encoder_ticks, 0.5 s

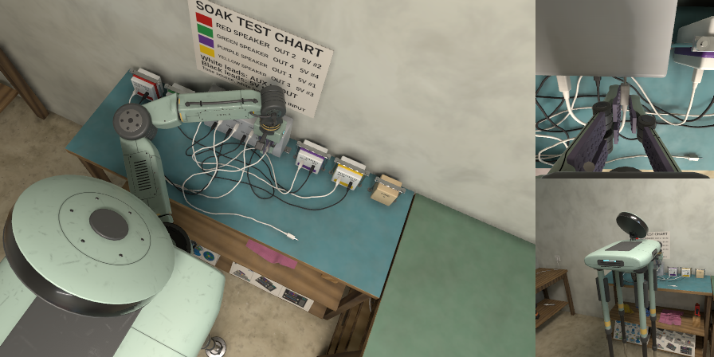R joints -49 107 80 107 -108 -93 -62, 693 -58 114, 3 0 -100, 3 -100 0, 10. Torso joints 593. Base. Camera 87 -270 1225, 41 13 -90, 44 -90 7
1491,3266,2961,3261,822,988,1346,10,593,0,0,2048

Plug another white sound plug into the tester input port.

1509,3262,2969,3225,835,985,1366,0,593,0,0,2048
